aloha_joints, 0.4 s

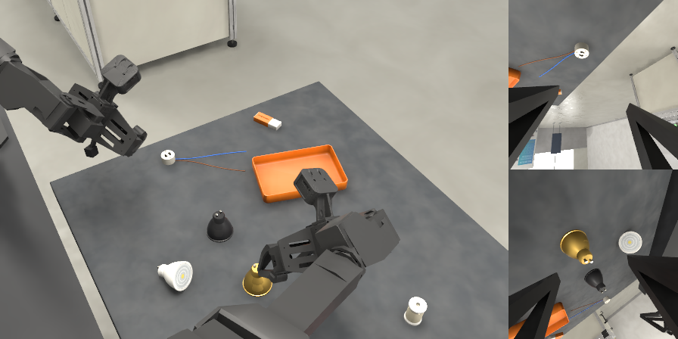R joints 23 34 77 40 79 -70, 448 -163 105, -33 54 -77, -91 2 41, 66. L joints 63 14 106 -47 74 96, 359 207 146, 59 40 -70, -33 91 25, 66. Camera 169 -558 808, 36 60 -72, 86 -51 0
[1.091, 0.237, 1.851, -0.821, 1.295, 1.671, 1.00, 0.409, 0.601, 1.347, 0.691, 1.371, -1.230, 1.00]

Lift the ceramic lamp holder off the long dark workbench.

[1.109, 0.294, 1.956, -1.007, 1.188, 1.900, 1.00, 0.366, 0.640, 1.390, 0.809, 1.342, -1.576, 1.00]
